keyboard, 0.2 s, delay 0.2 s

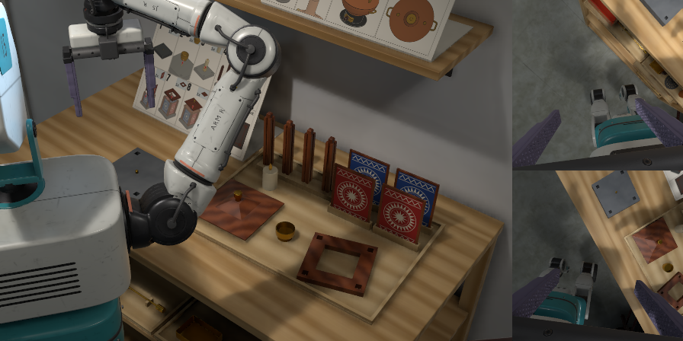R -264 759 1180, 0 100 0, 97 0 25, 128. L -542 780 1067, 0 100 0, 97 0 25, 128. Base. Camera 1991, 1 61 79, 100 -1 0

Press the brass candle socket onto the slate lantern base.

R> d31 f21 w13 x40
